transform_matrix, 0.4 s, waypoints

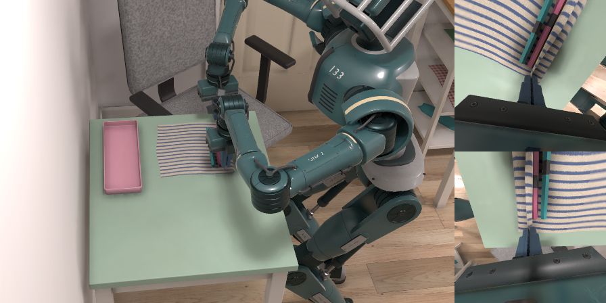R 399 -123 42, -3 7 -100, 96 27 -1, 2. L 386 76 41, 2 -6 -100, -96 -27 0, 2. Base. Camera 533 1356 1290, -8 -72 -68, -100 6 6
right matrix: -0.266 0.964 -0.026 0.399 0.961 0.267 0.068 -0.123 0.072 -0.007 -0.997 0.042; gripper: 0.002
left matrix: 0.272 -0.962 0.016 0.386 -0.960 -0.273 -0.062 0.076 0.064 0.001 -0.998 0.041; gripper: 0.002
base: 0.000 0.000 0.000

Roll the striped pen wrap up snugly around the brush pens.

right matrix: -0.273 0.962 -0.025 0.416 0.959 0.274 0.064 -0.123 0.069 -0.006 -0.998 0.028; gripper: 0.000
left matrix: 0.264 -0.964 0.020 0.402 -0.963 -0.264 -0.057 0.078 0.060 -0.005 -0.998 0.027; gripper: 0.000
base: 0.000 -0.001 0.000
